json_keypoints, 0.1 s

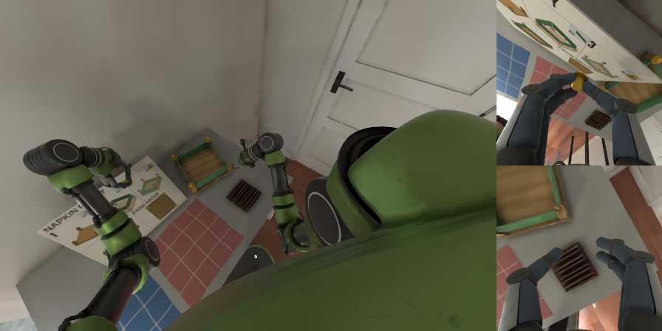R 490 -237 983, 38 0 -92, -4 -100 -2, 50, tips 0 -34 146, 12 33 147, -12 33 147. L 579 223 1097, -5 4 -100, 75 -66 -6, 7, tips 0 12 144, 12 -14 146, -12 -9 146. Base. Camera 95 -35 1656, 47 -27 -84, -50 -87 0
{"right": {"points": [444.4, -237.6, 1093.6, 491.8, -202.1, 983.5, 489.0, -272.3, 982.1], "thumb": [0.0, -34.3, 145.7], "index": [11.5, 33.1, 146.5], "middle": [-11.5, 33.1, 146.5]}, "left": {"points": [584.1, 217.7, 1217.1, 588.5, 214.0, 1096.5, 568.6, 231.7, 1098.1], "thumb": [0.0, 12.4, 143.9], "index": [11.5, -13.5, 146.4], "middle": [-11.5, -9.2, 145.9]}, "base": [0.0, 0.0, 0.000]}

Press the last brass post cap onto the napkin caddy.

{"right": {"points": [444.3, -238.1, 1093.6, 491.7, -202.2, 983.5, 488.9, -272.6, 982.0], "thumb": [0.0, -34.6, 145.7], "index": [11.5, 33.1, 146.1], "middle": [-11.5, 33.1, 146.1]}, "left": {"points": [587.9, 127.8, 1211.9, 589.9, 125.1, 1091.6, 577.5, 140.7, 1092.7], "thumb": [0.0, 2.9, 140.4], "index": [11.5, -3.8, 143.2], "middle": [-11.5, -1.6, 142.9]}}
